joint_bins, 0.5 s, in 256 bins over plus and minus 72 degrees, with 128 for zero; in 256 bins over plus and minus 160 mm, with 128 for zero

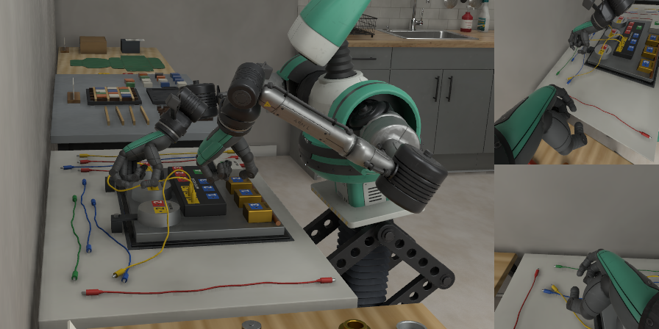R joints 91 15 -77 98 43 -81 110, 554 119 164, 12 50 -86, 95 -31 -5, 11, tips 17 28 106, 18 65 107, 7 44 74, -10 41 66, -22 39 59. L joints 64 82 -26 98 116 -103 -8, 398 368 259, -42 -13 -90, -73 64 25, 11, tips 17 -28 107, 18 -66 108, 6 -43 74, -10 -40 66, -21 -39 59. Torso joints 196. Base. Camera 705 1623 680, -24 -93 -29, -97 24 4

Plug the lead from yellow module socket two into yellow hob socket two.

114 108 109 104 100 131 158 30 128 128 128 128 128 128 128 128 128 128 128 128 128 128 128 127 129 128 128 128 129 128 31 128 128 128 128 128 128 128 128 128 128 128 128 128 128 128 129 128 128 128
